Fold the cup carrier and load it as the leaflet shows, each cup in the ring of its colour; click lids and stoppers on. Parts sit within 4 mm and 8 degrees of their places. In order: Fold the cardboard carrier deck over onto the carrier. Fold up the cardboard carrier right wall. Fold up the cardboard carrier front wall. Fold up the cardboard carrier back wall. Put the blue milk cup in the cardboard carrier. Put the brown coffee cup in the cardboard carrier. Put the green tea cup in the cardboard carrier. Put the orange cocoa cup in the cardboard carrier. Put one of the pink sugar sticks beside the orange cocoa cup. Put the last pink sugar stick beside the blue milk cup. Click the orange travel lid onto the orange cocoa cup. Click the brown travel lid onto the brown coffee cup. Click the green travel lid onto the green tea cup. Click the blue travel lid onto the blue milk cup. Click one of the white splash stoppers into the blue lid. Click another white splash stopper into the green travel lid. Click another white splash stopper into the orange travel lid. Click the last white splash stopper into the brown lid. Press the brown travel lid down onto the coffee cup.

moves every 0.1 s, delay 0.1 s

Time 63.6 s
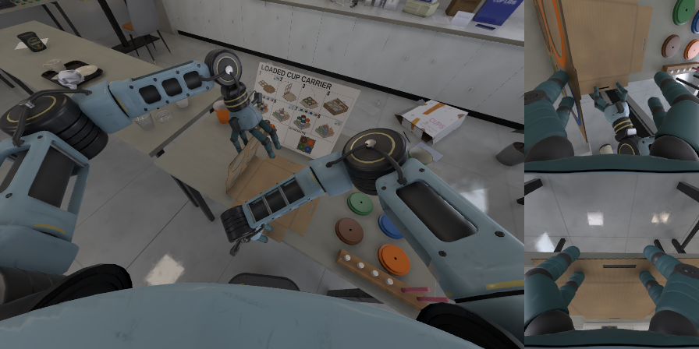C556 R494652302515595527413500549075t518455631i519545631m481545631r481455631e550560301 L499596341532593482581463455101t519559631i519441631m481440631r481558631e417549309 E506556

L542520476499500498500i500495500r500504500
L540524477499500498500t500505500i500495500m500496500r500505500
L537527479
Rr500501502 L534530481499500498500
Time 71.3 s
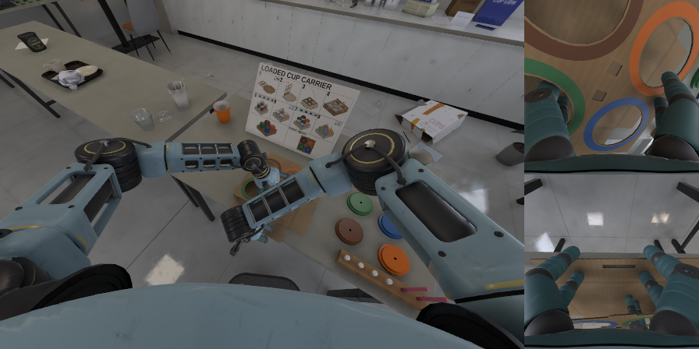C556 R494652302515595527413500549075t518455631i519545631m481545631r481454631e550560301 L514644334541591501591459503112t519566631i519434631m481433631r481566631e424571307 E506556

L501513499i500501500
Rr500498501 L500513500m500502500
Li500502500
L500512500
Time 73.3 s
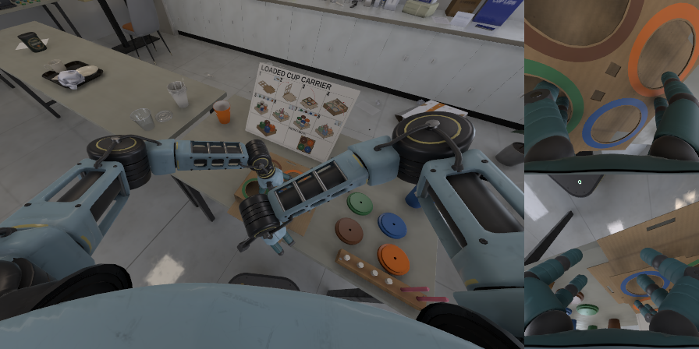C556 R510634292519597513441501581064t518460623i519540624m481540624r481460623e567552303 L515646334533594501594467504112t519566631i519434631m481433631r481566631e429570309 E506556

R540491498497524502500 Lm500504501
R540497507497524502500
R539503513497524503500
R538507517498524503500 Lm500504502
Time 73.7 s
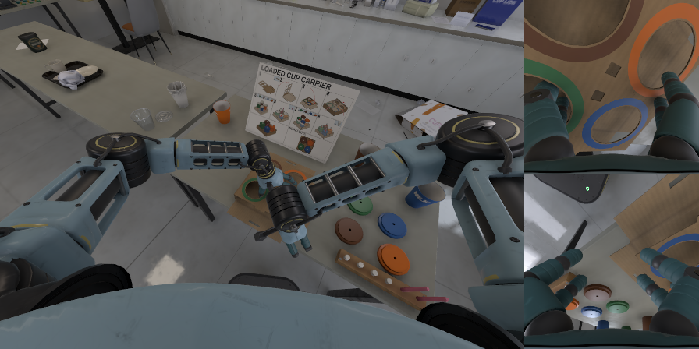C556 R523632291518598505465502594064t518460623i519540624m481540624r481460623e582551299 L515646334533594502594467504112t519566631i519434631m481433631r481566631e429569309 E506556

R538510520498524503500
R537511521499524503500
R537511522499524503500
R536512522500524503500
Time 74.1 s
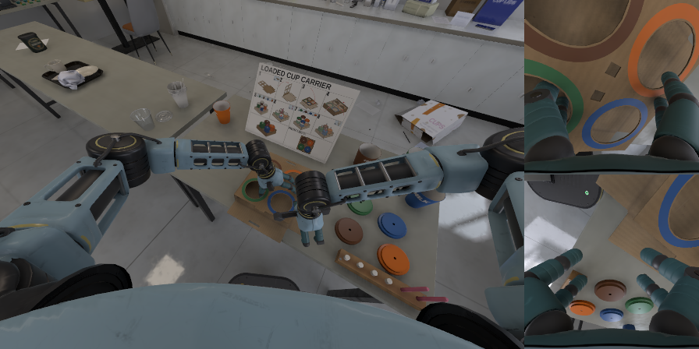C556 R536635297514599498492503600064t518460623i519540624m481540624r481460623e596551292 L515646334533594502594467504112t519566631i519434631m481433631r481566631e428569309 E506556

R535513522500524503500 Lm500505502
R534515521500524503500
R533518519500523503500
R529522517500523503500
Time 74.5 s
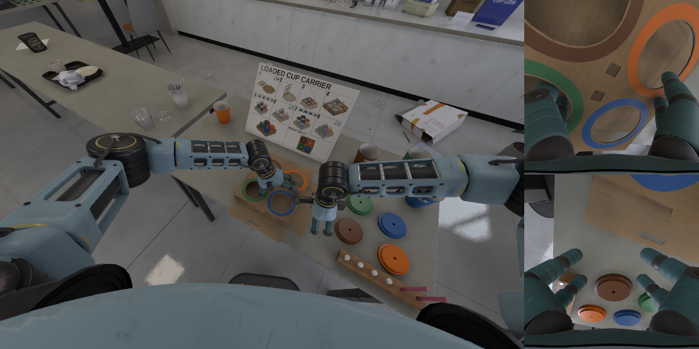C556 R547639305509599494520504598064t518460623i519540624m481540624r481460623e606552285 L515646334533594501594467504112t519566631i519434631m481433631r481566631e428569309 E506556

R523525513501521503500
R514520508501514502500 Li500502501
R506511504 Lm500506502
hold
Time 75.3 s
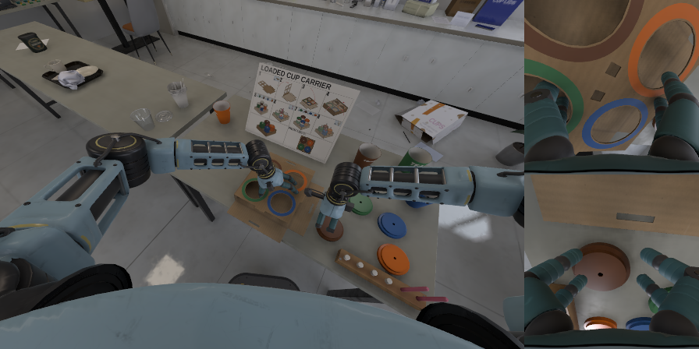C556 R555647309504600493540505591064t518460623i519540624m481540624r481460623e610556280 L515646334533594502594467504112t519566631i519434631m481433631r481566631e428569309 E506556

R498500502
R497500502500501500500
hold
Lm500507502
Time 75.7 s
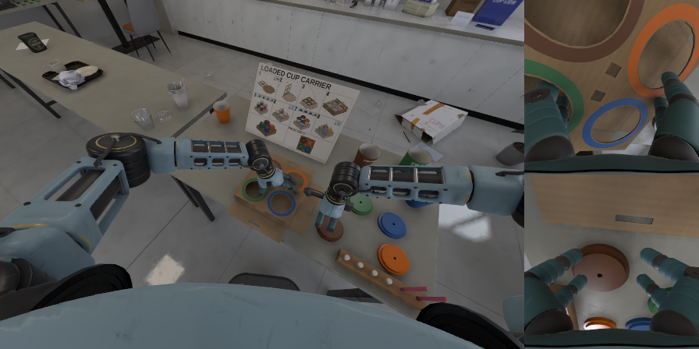C556 R554647309504600493541505591064t518460623i519540624m481540624r481460623e610556280 L515646334533594501594467504112t519566631i519434631m481433631r481566631e428569309 E506556

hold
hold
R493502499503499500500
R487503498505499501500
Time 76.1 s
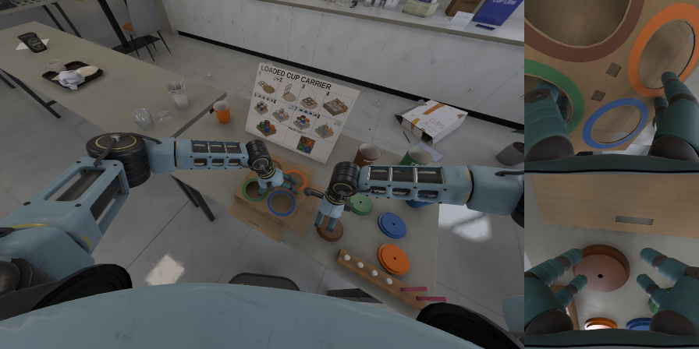C556 R554647309504600493541504591064t518460623i519540624m481540624r481460623e610556280 L515646334533594502594467504112t519566631i519434631m481434631r481566631e428569309 E506556

R481504496506499504500
R478505496506500506500 Lm500507503
R480507497505500508500
R484510499503500507500
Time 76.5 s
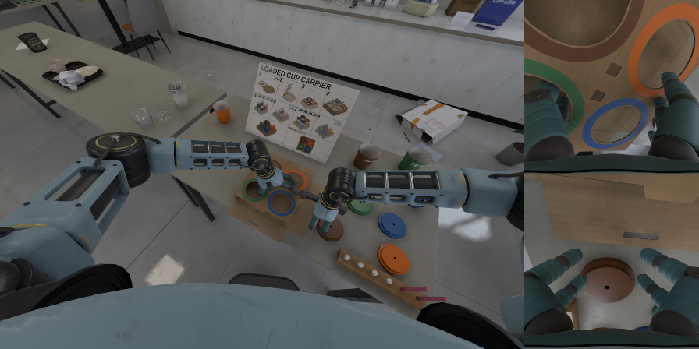C556 R548648308500600500540500591064t518460623i519540624m481540624r481460623e609557281 L515646334533594502594467504112t519566631i519434631m481434631r481566631e428569309 E506556

R490511500502500506500
R495511500
R501508499501500502500
R506505498
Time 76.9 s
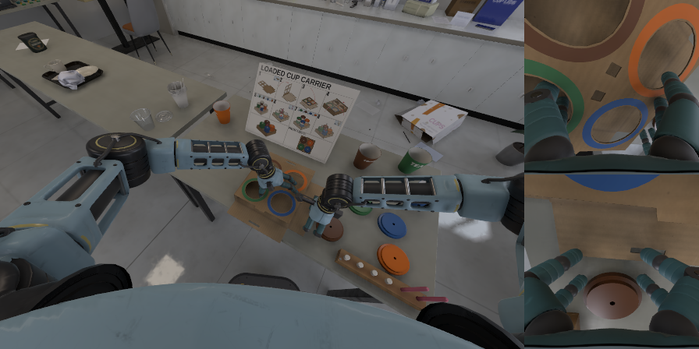C556 R545652308494600502540500591064t518460623i519540624m481540624r481460623e609559280 L515646334533594501594467504112t519566631i519434631m481434631r481566631e428569309 E506556

R511503497
R516502497e509494491
R521501498
R523500499
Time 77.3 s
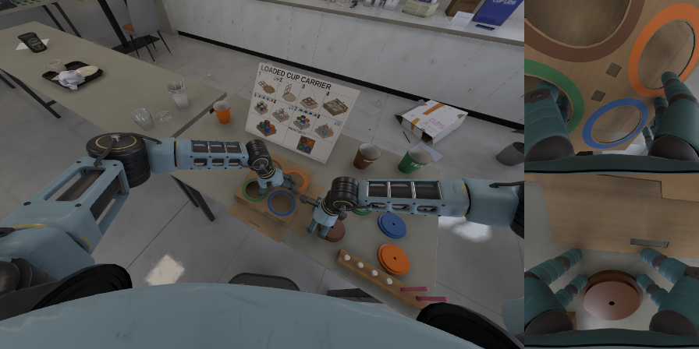C556 R549653307493600503540500592064t518460623i519540624m481540624r481460623e611559278 L515646334533594501594467504112t519566631i519434631m481434631r481566631e429569309 E506556

R524500499 Lm500508503
R521500498
R516500498
R510500499
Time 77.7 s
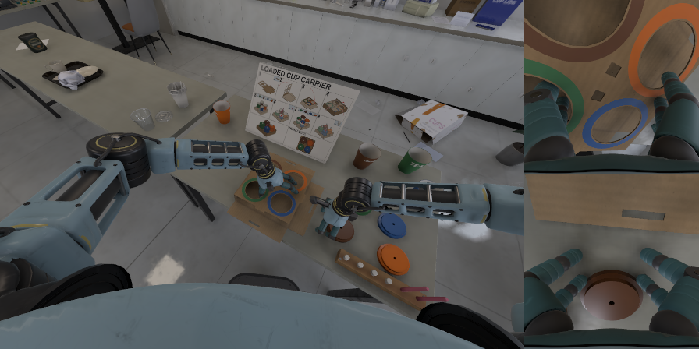C556 R556653307493600503540500592064t518460623i519540624m481540624r481460623e615557273 L515646334533595501594467504112t519566631i519434631m481434631r481566631e428569309 E506556

R502499502498500496500
R495498505497500493500
R488497509493500491500
R484497512491500491500
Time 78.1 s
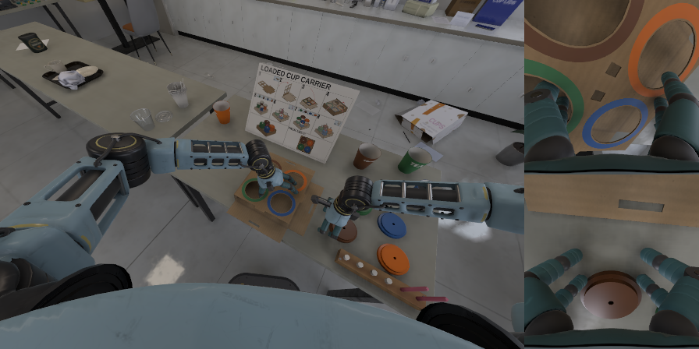C556 R557652307498600501540500592064t518460623i519540624m481540624r481460623e615557273 L515646334533595501594467504112t519566631i519434631m481434631r481566631e428569309 E506556

R486497511
R491498507496500497500
Li500501500
R499500500 L500510499
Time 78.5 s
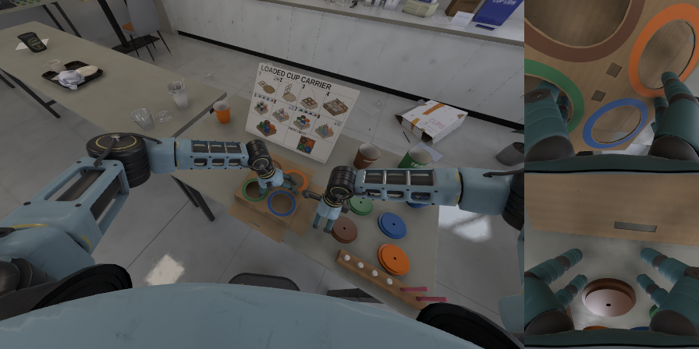C556 R554651310504600493540505591064t518460623i519540624m481540624r481460623e609557281 L515646334533595501594467504112t519566631i519434631m481434631r481566631e429569309 E506556

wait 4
R500500500
hold
hold
R501500499 Lm500508502
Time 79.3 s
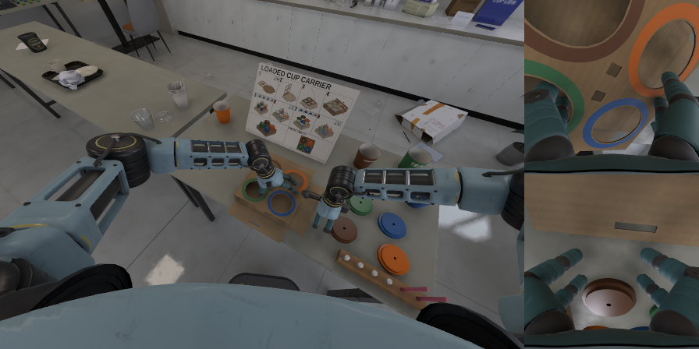C556 R554651309504600493540505591064t518460623i519540624m481540624r481460623e608557281 L515646334533594501594467504112t519566631i519434631m481434631r481566631e428569309 E506556

R501501499
R500503500 Li500500501
R497505502
R494504504 Lm500508503
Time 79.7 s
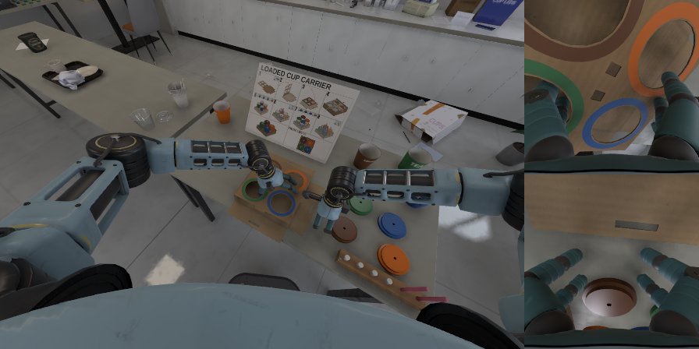C556 R554652309504600493540505591064t518460623i519540624m481540624r481460623e609558281 L515646334533594502594467503112t519566631i519434631m481434631r481566631e428569309 E506556

R491502505
R489502506
R489501506
R491500504501499499500i500501501
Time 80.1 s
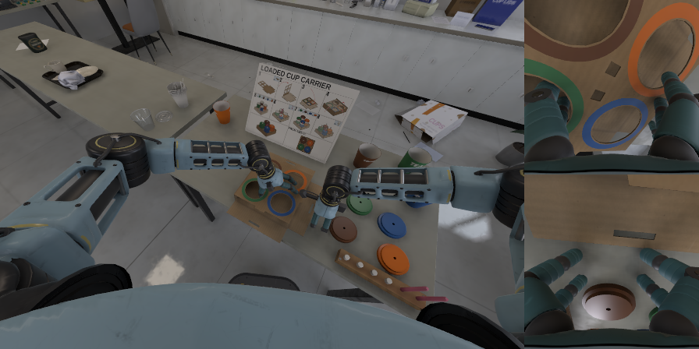C556 R552653311505600493541504591063t518460623i519539623m481540624r481460623e607558283 L515646334533594502594467503112t519566631i519433631m481435631r481566631e428569309 E506556

R492499503503499498500i500502501 Lm500507503
R492498502507498497500 Li500503501
R492497502511499497500
R491495501512501497500 Li500505501
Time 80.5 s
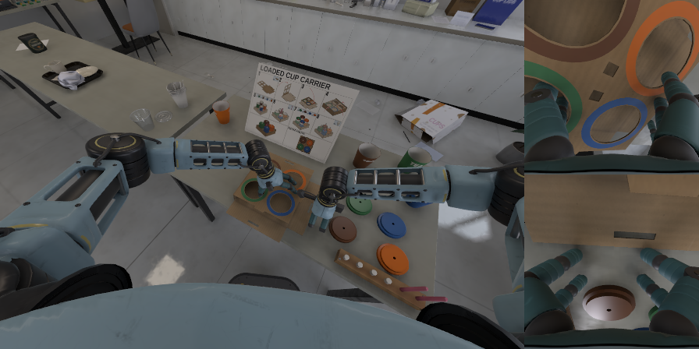C556 R551652311507600498542499591064t518460623i519540624m481540624r481460623e605558284 L514646334533595502594467503112t519566631i519431630m481433631r481566631e428569309 E506556

R491495500512504497500
R493493500510506499500 Li500506502m500509504
R495492499509507501500
R496491499508507503500 Li500505502m500510504
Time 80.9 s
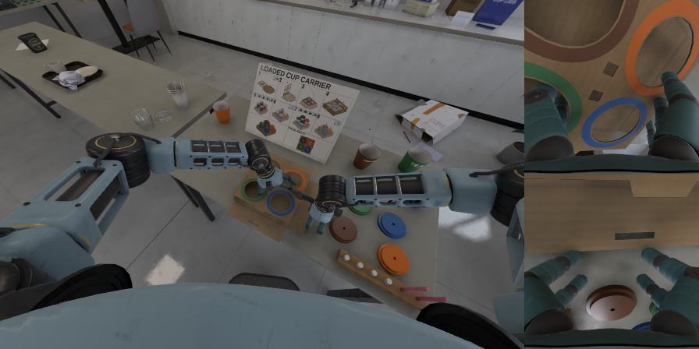C556 R550651311511599510547486587065t518460623i519541624m481540624r481460623e605558284 L514646334533594501594467503112t519566631i519433630m481433631r481566631e428569309 E506556

R496490499507508505500i500499500 Li500505502
R494489501507508507500
R492488502507508509500
R489488505506506509500t501499501
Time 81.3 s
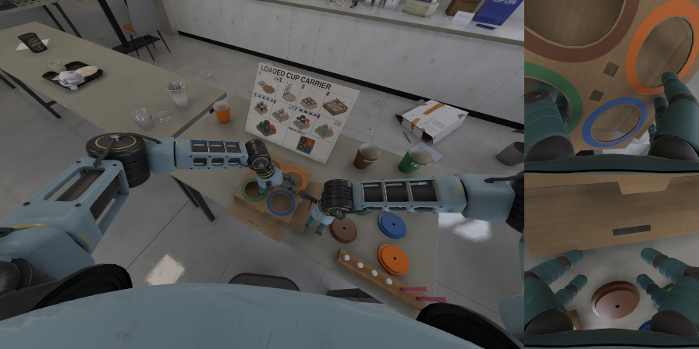C556 R549648311506598517555483582064t518461623i519540624m481540624r481460623e609558281 L514646334533594501594467503112t519566631i519434631m481433631r481566631e428569309 E506556

R486488507505504508500 Lm500510504
R484489509504503505500
R483490509t501499500 Lm500511503
R482493510 Li500504502
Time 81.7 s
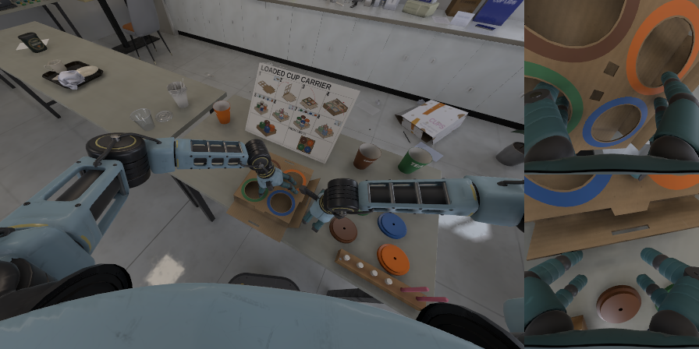C556 R545644313499598522559483579064t519460624i519540624m481540624r481460623e611557278 L514646334533594501594467503112t519566631i519435631m481434631r481566631e428569309 E506556

R482495510
R483497509t500499500e486498515
R486498508
R490499505 Li500503501
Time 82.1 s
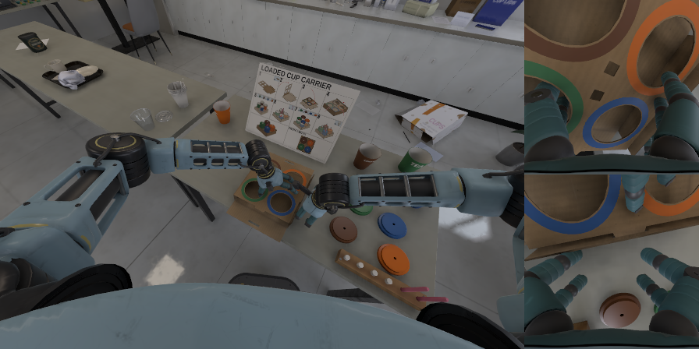C556 R540642316499597523560483578065t519460624i519540624m481540624r481460623e608557282 L514646334533595502594467503112t519566631i519435632m481434631r481566631e428569309 E506556

hold
Rt500499500 Li500502501m500510504
hold
hold
R501498500 Lm500511504
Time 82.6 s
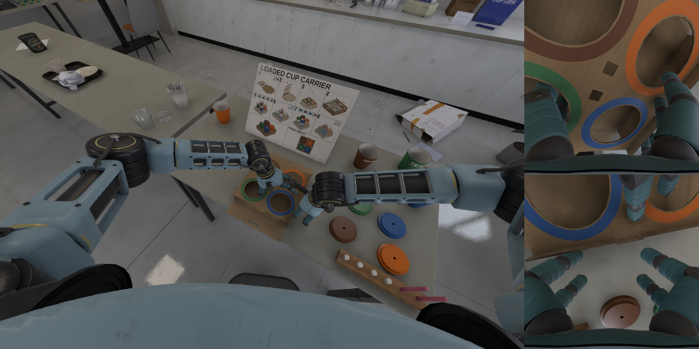C556 R538642316499597523560483578064t519460624i519540624m481540624r481460623e605557284 L514646334533595502594467503112t519566631i519434631m481433631r481566631e428569309 E506556

R505494498 L499509498
R506484497 L496503500500498494500
R505474495t500499500 L490496502500496494500m500511504
R499471492499506500500t499500500 L478495505500490493500
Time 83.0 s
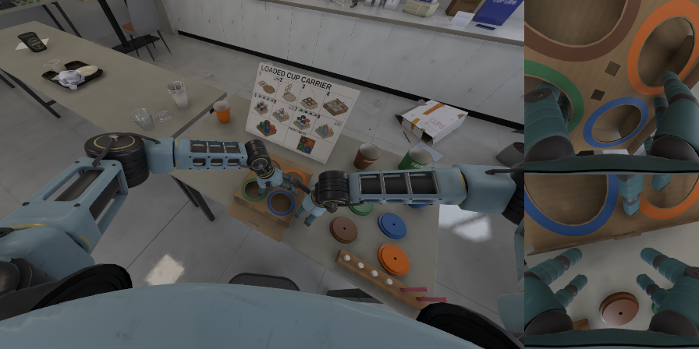C556 R540639315499597523560483578065t519459624i519540624m481540624r481460623e607556282 L514646334533594502594467504112t519566631i519437632m481436632r481566631e428569309 E506556

R492475486498512499500t500501500 L469495507500484493500i500498499
R485484480497518499500 L471496507501480494500i500497499m500497499
R480493475496521499500 L481497506501479497500i500497499m500492497
R479500473496522499500 L491499506500478499500i500498499m500491497
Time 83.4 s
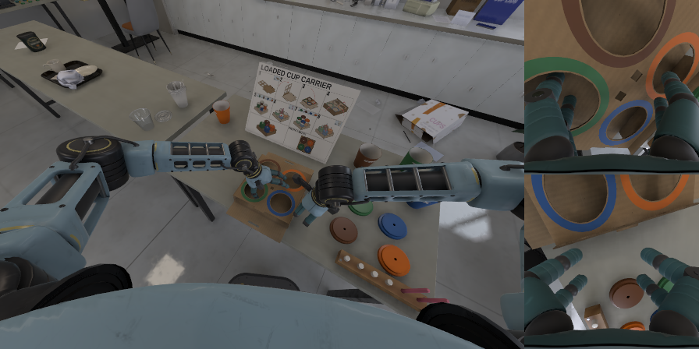C556 R538631310502598521570484570065t519460624i519540624m481540624r481460623e608553282 L506644336538592508590461520112t519566631i519436632m481442634r481566631e418568305 E506556

R479503473496522499500 L497500507500478500500
R478505474496523500500 L497500507500478500500
R477506474496523500500 L497500507500478500500
R475506475496523500500 L495500507500478500500m500499499
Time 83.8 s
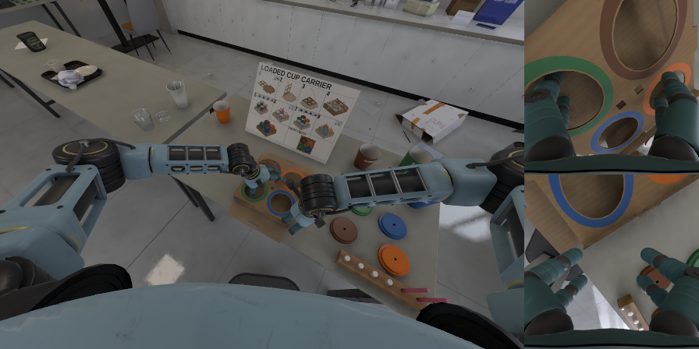C556 R531632302507599515586486550064t519460624i519540624m481540624r481460623e601557287 L504644339535592518582461542112t519566631i519434631m481435632r481566631e416569304 E506556

R474507477496522500500 L495500506501478500500
R473507480496522501500 L495500506501478500500
R471507482496523501500 L495500505501478500500
R470507485497523502500 L494500505500478500500
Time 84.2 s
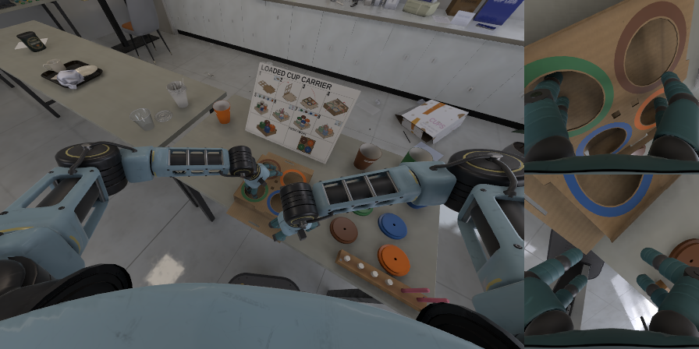C556 R522634294510599508596488527064t519460624i519540624m481540624r481460623e592562292 L502644341530592526569460561112t519566631i519434631m481434631r481566631e416571304 E506556

R468507488497523502500 L494500504500479500500
R467507492497522502500 L495500504498482501500
R467506495497522502500 L496501504497485503500
R467506498497523503500 L497503504495487504500
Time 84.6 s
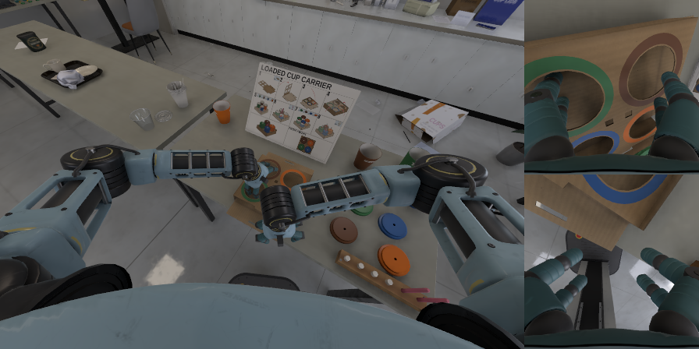C556 R512637291510599501599490501064t519460624i519540624m481540624r481460623e583569294 L500644343523592531553461575112t519566631i519434631m481434631r481566631e417573303 E506556

R467506500497523503500 L498504504494489505500
R467507501497523503500 L500506504490493507500
R467508501498522503500 L501509503485496509500
R468510502498522504500 L502511503481499511500
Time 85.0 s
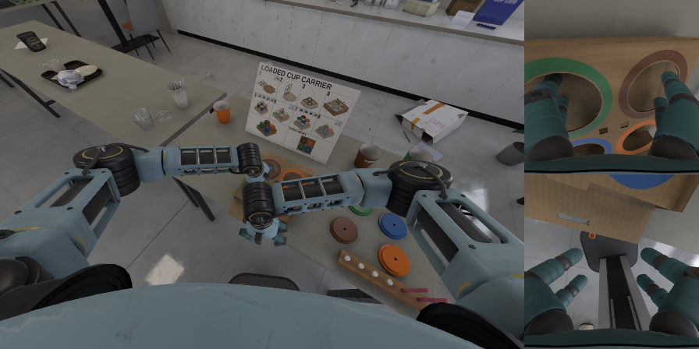C556 R501639291507600495597492475064t519460624i519540624m481540624r481460623e574574295 L499646345513596525546471584112t519566631i519434631m481434631r481566631e422573305 E506556

R470512502499522504500 L502513502480500511500
R477517501499521504500 L502514501483500509500
R484521500499518503500 L502514500488500506500
R491517499500512502500 L501513499493500503500
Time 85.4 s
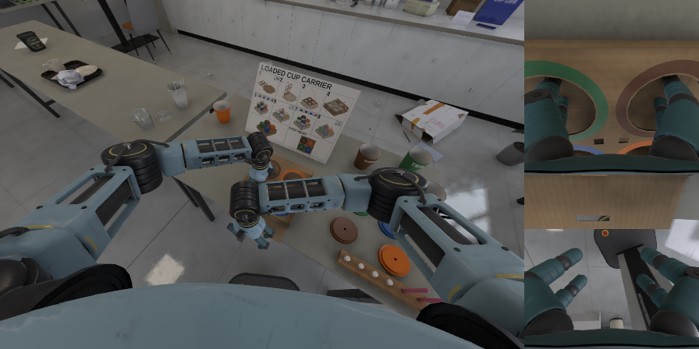C556 R491643291502600492588495452064t519460624i519540624m481540624r481460623e566578294 L499651345502600504547496588112t519566631i519434631m481434631r481566631e433574307 E506556

R496510500 L500512498
R499503499500502501500 L500510498
Lt500499501m500501501
Lt500498501
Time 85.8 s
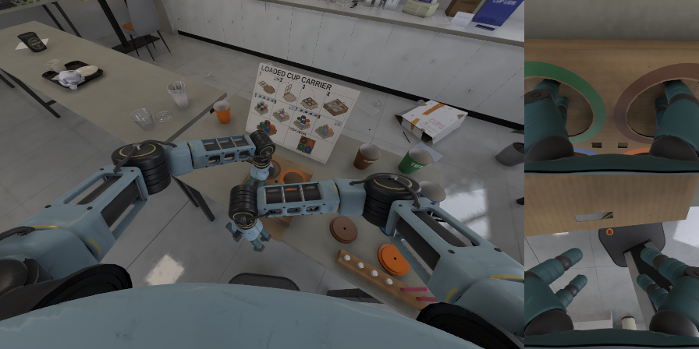C556 R490647292500600492584496446064t519460624i519540624m481540624r481460623e565581294 L500652346500600500548500588112t519567630i519434631m481434631r481567630e438575308 E506556

R501500501 Lr500498501
hold
L500510498t500498501
hold
Li500501501m500502501r500498501
hold
Lt499498501
R501500501 Li500502501m500503501
Lt499497501
hold
R501499500 Lm500503501
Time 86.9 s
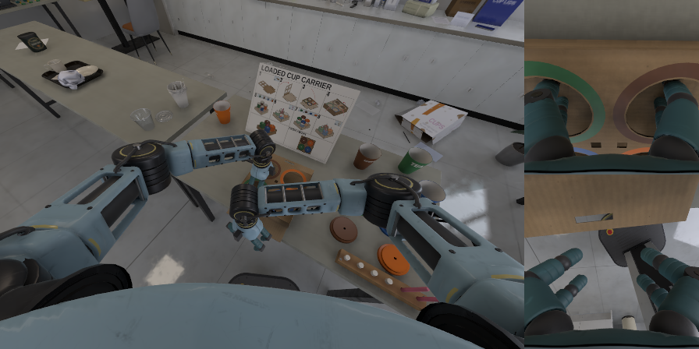C556 R490647292500600492584496446064t519460624i519540624m481540624r481460623e566581294 L500652347500600500547500588112t518566631i519433631m481433631r481566631e438575308 E506556

Lr500498501
R501504500 Li500503501m500504501
R502513501 L500511498t500497501
R503517503
R503515504 Lm500504502
R504510506
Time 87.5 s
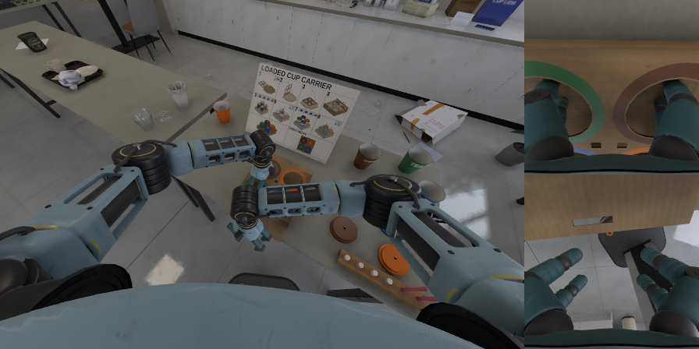C556 R490650292500600491584496446064t519460624i519540624m481540624r481460623e566582293 L500652347500600500547500588112t519566631i519433631m481433630r481566631e438575308 E506556

R504505508 Lr500497501
R505502509 Li500504501m500505502
R505500509
R505500507501500501500
